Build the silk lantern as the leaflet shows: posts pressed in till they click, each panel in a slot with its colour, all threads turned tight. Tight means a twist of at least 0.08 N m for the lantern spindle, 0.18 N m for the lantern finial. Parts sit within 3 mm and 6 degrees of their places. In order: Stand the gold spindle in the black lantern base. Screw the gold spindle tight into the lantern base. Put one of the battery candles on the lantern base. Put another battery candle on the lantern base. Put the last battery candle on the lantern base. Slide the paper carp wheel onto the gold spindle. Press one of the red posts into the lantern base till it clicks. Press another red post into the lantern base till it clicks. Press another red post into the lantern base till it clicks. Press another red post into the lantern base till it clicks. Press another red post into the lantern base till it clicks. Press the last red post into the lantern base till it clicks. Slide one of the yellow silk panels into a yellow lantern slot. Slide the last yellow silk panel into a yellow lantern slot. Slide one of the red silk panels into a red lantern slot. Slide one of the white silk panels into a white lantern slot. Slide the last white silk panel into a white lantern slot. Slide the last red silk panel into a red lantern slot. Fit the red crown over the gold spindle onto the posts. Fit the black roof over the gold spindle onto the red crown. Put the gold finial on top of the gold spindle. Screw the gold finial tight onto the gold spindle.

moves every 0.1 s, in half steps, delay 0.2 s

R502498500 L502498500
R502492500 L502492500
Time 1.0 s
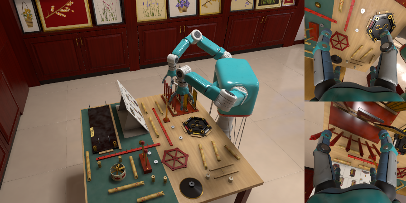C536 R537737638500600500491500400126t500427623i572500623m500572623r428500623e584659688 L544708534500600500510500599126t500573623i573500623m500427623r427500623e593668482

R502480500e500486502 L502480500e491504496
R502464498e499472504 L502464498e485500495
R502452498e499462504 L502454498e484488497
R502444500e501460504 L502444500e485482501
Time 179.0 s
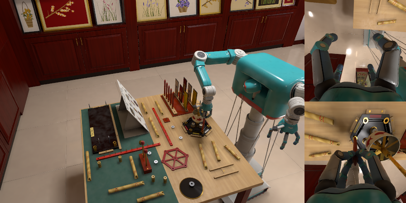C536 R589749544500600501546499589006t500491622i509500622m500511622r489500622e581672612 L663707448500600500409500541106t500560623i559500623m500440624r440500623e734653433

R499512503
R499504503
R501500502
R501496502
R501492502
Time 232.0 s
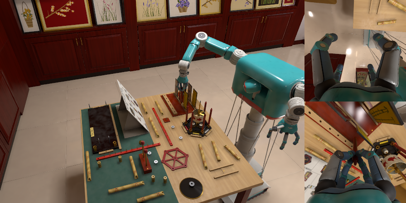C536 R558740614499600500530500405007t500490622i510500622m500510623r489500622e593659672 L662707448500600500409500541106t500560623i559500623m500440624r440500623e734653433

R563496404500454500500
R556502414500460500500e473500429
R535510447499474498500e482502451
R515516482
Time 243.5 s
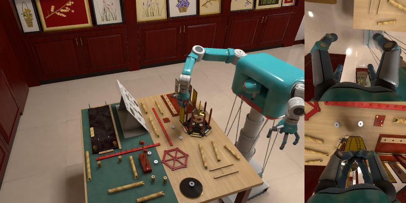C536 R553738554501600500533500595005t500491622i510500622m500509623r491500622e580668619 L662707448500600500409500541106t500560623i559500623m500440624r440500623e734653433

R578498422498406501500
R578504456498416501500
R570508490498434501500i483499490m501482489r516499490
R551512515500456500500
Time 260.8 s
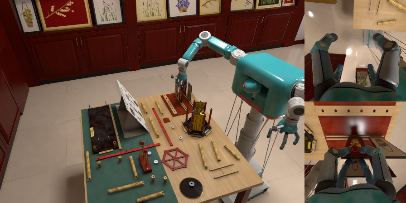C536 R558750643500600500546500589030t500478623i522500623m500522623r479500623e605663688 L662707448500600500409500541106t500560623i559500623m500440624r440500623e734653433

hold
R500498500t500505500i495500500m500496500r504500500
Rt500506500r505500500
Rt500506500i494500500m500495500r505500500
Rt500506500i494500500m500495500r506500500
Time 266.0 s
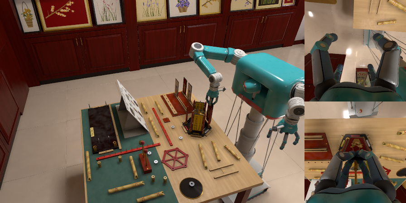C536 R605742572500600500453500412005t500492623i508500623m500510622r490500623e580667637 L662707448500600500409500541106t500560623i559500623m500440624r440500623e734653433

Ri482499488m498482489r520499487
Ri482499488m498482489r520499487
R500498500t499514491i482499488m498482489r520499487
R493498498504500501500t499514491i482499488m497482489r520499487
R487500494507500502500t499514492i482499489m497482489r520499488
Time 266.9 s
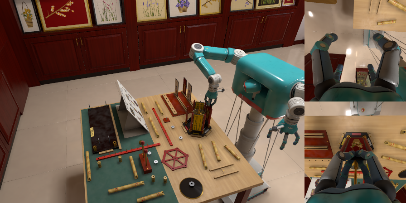C536 R601743570499600503454503411005t500492623i508500623m500510622r490500623e580667634 L662707448500600500409500541106t500560623i559500623m500440624r440500623e734653433

R500516500t499514491i482499488m497482489r520499487
R502516499t499514491i482499488m497482489r520499487
R503516501t499514491i482499488m497482489r520499487
R501514502t499514491i483499488m497482489r520499487
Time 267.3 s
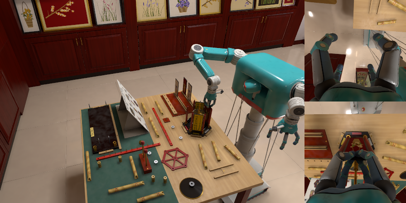C536 R601747570499600503454503411005t500492623i508500623m500510622r490500623e579669634 L662707448500600500409500541106t500560623i559500623m500440624r440500623e734653433

Rt499514492i483499489m497482489r520499488
R502502499t499514492i483499489m497482489r520499488
Rt499514492i483499489m497482489r520499488
Rt499514491i483498489m497483489r520498487
R503502501t499511494i487499492m498487492r516499491
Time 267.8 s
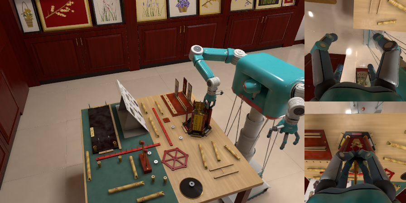C536 R601749570499600503454502411005t500492623i508500623m500510622r490500623e579671633 L662707448500600500409500541106t500560623i559500623m500440624r440500623e734653433

R503500501t500504499i495500498m499495498r506500498
R503498501t500499500i501500500m500501500r499500500
Rt500498500i502500500m500502500r498500500
Rt500497499i503500499m500503499r497500499
R502498499t500496499i504500499m500504499r496500499
Rt500492499i508500500m500508500r493500499
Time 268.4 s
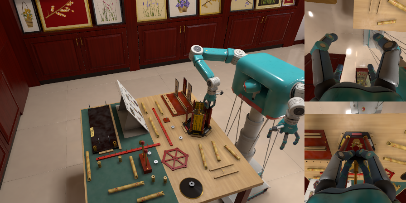C536 R601749570499600503454503411010t500489623i511500623m500513622r487500624e579671633 L662707448500600500409500541106t500560623i559500623m500440624r440500623e734653433

Rt500493500m500507501
Rt500496500i504500501m500503501r497500500
Rm500499501r500500501
hold
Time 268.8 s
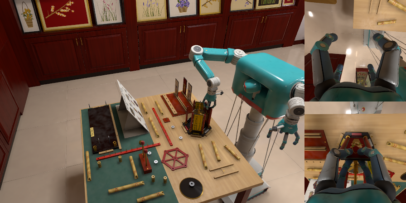C536 R601748570499600503454503411024t500482623i517500623m500520623r481500623e579671633 L662707448500600500409500541106t500560623i559500623m500440624r440500623e734653433

hold
hold
R501478502
R501456502
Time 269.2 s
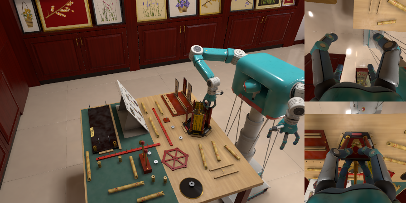C536 R601748570499600503454503411023t500482623i518500623m500518623r482500623e579670633 L662707448500600500409500541106t500560623i559500623m500440624r440500623e734653433

R497430505500506500500
R490414514500518500500t500496501i504500500m500504500r496500500e512444530
R474428538499546503500e517450551
R458456560499576503500t500497500e518470576
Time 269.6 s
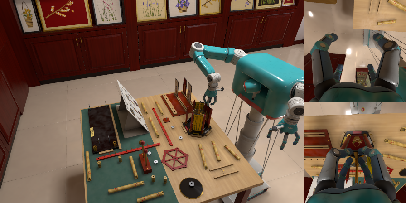C536 R600735571499600503448502414024t500481623i518500623m500518623r482500623e581662637 L662707448500600500409500541106t500560623i559500623m500440624r440500623e734653433

R449482571498590501500e521486584
R448496574498592501500
R450500573499592503500
R455500574501592502500
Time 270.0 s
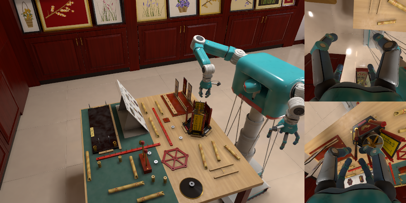C536 R590730585500600502408501461030t500479623i521500623m500522623r478500623e585658655 L662707448500600500409500541106t500560623i559500623m500440624r440500623e734653433

R460500576501592502500
R465502579499592503500e538494565
R471504579499594503500
R478506581499594503500
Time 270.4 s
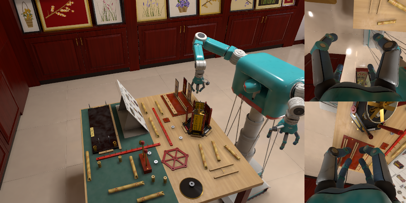C536 R581730600500600502402500520030t500478623i521500623m500522623r478500624e590658666 L662707448500600500409500541106t500560623i559500623m500440624r440500623e734653433

R483510583501592502500
R490512585501592502500
R496512585498592501500
R503514587498592501500
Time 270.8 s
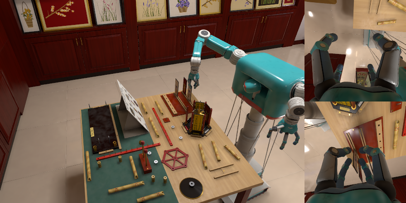C536 R576733620500600501446499584030t500478623i521500623m500522623r478500624e603658683 L662707448500600500409500541106t500560623i559500623m500440624r440500623e734653433

R506516590500592500500
R506516589500592500500
R506520582500586500500
R504526570500574500500
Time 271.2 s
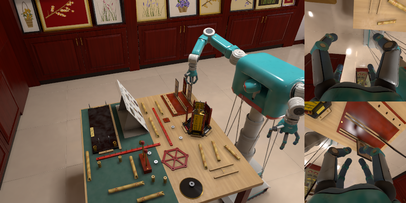C536 R576736637500600500504500600030t500478623i521500623m500522623r478500624e613658692 L662707448500600500409500541106t500560623i559500623m500440624r440500623e734653433

R503528543500544500500
R503526516
R501516502
hold
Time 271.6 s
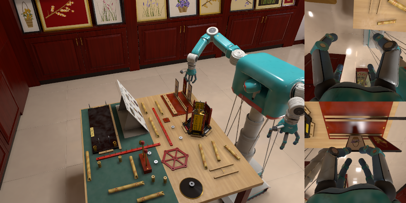C536 R577742649501600499546500589030t500478623i521500623m500522623r478500624e622658698 L662707448500600500409500541106t500560623i559500623m500440624r440500623e734653433

R501498497501500502500
R502496499
R500496500500500500500
hold
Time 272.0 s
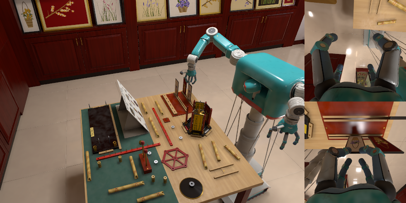C536 R577744649500600500546500589030t500478623i521500623m500522623r478500624e621658697 L662707448500600500409500541106t500560623i559500623m500440624r440500623e734653433

hold
R502498499
R502500499
R500516500
R498532501
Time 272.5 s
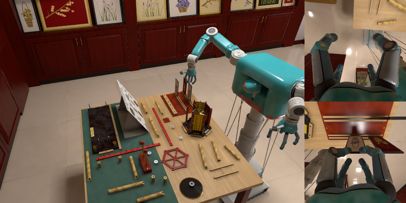C536 R577744649500600500546500589030t500478623i521500623m500522623r478500624e621658697 L662707448500600500409500541106t500560623i559500623m500440624r440500623e734653433

R499532503
R501522502
hold
R502500499
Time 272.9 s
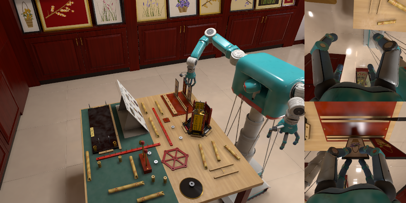C536 R577750649501600500546500589030t500478623i521500623m500522623r478500624e618660696 L662707448500600500409500541106t500560623i559500623m500440624r440500623e734653433

hold
Rt500505500i495500500m500495500r506500500
hold
Rt500505500i495500500m500495500r506500500
Rt500505500i494500500m500494500r506500499
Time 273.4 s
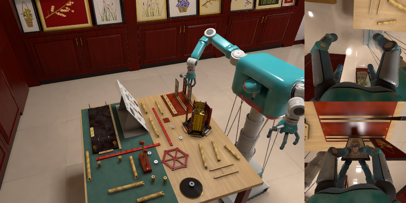C536 R577751649500600500546500589026t500481623i520500623m500520623r481500624e618660696 L662707448500600500409500541106t500560623i559500623m500440624r440500623e734653433

Rt500505500i495500500m500494500r506500499
Rt500505500i494500500m500494500r506500500
Rt500505500i494500499m500494499r505500500
Rt500505500i494500500m500494500r503500500
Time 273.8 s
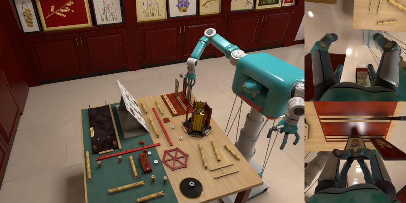C536 R577751649500600500546500589015t500486623i514500624m500514624r487500623e618660696 L662707448500600500409500541106t500560623i559500623m500440624r440500623e734653433

Rt500502499i496500498m500496498r504500498
Rt500507495i489500493m500489493r512500493
Rt500511492i482500488m500482488r519500488
Rt500513492i481500488m500481488r520500487
